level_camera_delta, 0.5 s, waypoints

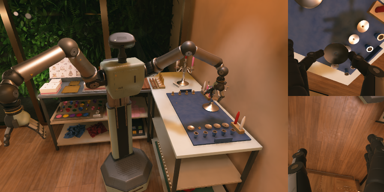R -547 554 599, 0 100 0, 89 0 45, 126, tips 0 -75 145, 23 74 147, 0 74 147, -23 74 147. L 587 675 1205, -2 100 2, 51 3 -86, 51, tips 0 35 145, 23 -91 138, 0 -33 146, -23 -91 138. Base. Camera 914, 0 48 88, 100 -1 0

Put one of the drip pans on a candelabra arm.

R500500500500500500500 L561456554501463500485t500496499i500500500m500505499r500500500 B500500500
